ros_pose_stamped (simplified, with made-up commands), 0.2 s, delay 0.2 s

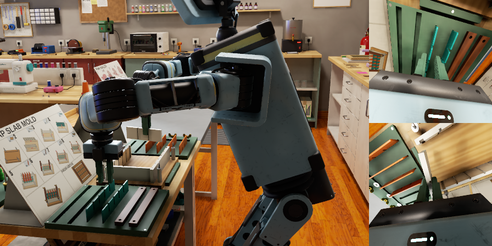R 425 -156 110, 0 0 -100, 23 97 0, 9. L 449 226 67, 0 0 -100, -100 0 0, 20. Base. Camera -27 1306 555, 19 -95 -26, -98 -19 -2
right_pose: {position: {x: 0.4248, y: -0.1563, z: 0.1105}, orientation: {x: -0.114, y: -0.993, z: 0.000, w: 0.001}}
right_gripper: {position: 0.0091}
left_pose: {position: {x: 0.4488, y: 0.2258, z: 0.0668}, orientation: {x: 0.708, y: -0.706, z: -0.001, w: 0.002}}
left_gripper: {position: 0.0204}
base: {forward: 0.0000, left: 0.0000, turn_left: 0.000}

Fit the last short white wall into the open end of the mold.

right_pose: {position: {x: 0.4047, y: -0.1378, z: 0.0995}, orientation: {x: 0.001, y: -1.000, z: -0.001, w: 0.006}}
right_gripper: {position: 0.0000}
left_pose: {position: {x: 0.4487, y: 0.2257, z: 0.0669}, orientation: {x: 0.708, y: -0.706, z: -0.001, w: 0.002}}
